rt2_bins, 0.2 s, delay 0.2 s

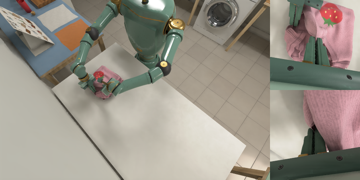R 688 -51 57, 11 38 -92, -99 4 -10, 2. L 628 31 140, -6 -70 -71, -100 3 6, 3. Base. Camera 829 454 948, -33 -26 -91, -58 81 -2

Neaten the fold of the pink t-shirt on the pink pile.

0 128 128 128 128 128 128 251 128 128 128 128 128 128 255 128 128 128
